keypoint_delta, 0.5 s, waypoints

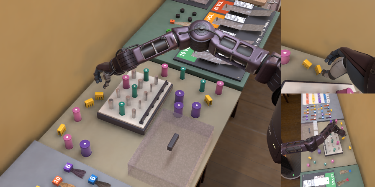R -151 950 1022, -18 98 -3, -64 -10 76, 23, tips 13 23 104, 20 58 105, 5 58 105, -9 34 55, -18 33 50. Base. Camera 1049, 0 70 71, 100 1 0

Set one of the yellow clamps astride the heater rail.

R464533475470496496476490510t500498500i500500500m500500500r500500501l500500500 B500500500
